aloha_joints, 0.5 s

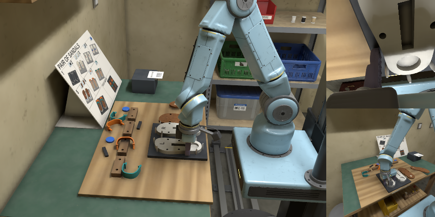R joints 0 25 28 137 -36 27 47, 373 136 40, 0 0 -100, -2 -100 0, 70. Torso joints 509. Camera 412 987 718, 5 -86 -52, -100 -6 2
[0.001, 0.431, 0.493, 2.388, -0.630, 0.480, 0.819, 0.97, 0.509]

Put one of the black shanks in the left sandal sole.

[0.055, 0.386, 0.554, 2.362, -0.578, 0.562, 0.736, 0.97, 0.509]
